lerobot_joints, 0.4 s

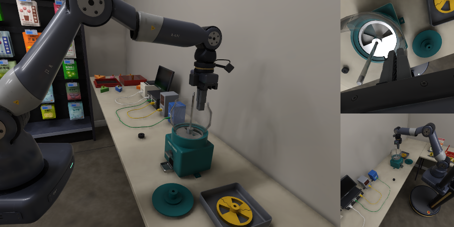R joints -16 46 49 -2 85 1, 615 149 283, 1 -4 -100, 26 -97 4, 3. Torso joints 590. Camera 439 -480 518, 10 92 -39, 99 -9 5
{"j1.pos": -15.8, "j2.pos": 46.2, "j3.pos": 49.3, "j4.pos": -2.2, "j5.pos": 84.6, "j6.pos": 1.1, "grip.pos": 3, "t1.pos": 589.7}

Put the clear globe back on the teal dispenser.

{"j1.pos": -14.0, "j2.pos": 46.3, "j3.pos": 50.2, "j4.pos": 0.8, "j5.pos": 83.6, "j6.pos": 0.0, "grip.pos": 1, "t1.pos": 589.7}
